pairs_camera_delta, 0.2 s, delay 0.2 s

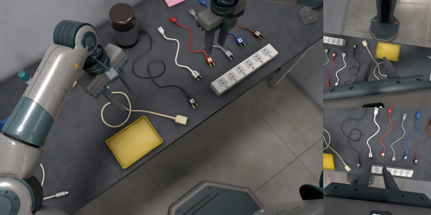R 167 -195 882, 5 39 92, 83 -53 18, 41. L -98 -24 799, 31 46 83, -59 78 -21, 46. Camera 944, -1 -34 -94

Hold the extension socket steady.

R: position x=-19 y=+69 z=+24 rotation rx=-2.4 ry=+1.6 rz=+0.4 | L: position x=+86 y=+23 z=+60 rotation rx=-7.2 ry=+6.1 rz=-13.7
